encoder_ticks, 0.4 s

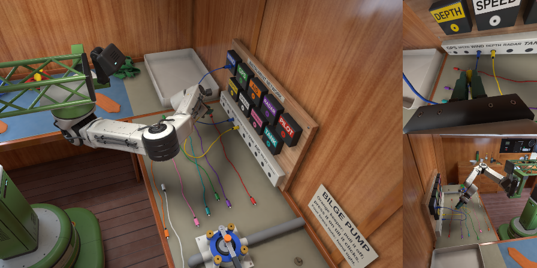R joints 54 108 -94 115 -115 41 67, 873 88 1004, 69 33 -65, 30 -94 -15, 14. Torso joints 331. Base. Camera 453 -827 1865, 28 64 -71, 94 -34 5
2662,3281,975,3359,743,2518,2808,14,331,0,0,2048

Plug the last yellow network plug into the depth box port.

2564,3287,1094,3299,768,2715,2988,0,333,0,0,2048
